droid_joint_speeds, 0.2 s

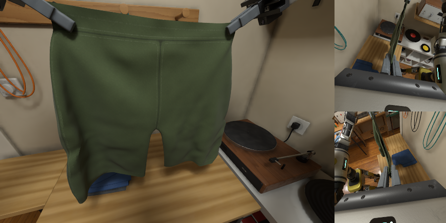R joints -28 134 41 60 -3 95 -67, 451 -267 1373, 11 81 -57, 99 -14 0, 8. L joints 121 40 -75 76 -44 83 -28, 446 88 1374, 11 -78 -62, -99 -14 0, 4. Torso joints 440. Base. Head -14 29. Camera 128 -23 1341, 85 -22 -48, -25 -97 0

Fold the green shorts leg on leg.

[-0.08, 0.12, 0.04, -0.25, 0.06, 0.12, 0.01, 0.96, 0.05, -0.11, 0.02, -0.20, 0.00, 0.10, -0.02, 0.95, 0.000, 0.000, 0.000, 0.00, 0.00, 0.00]
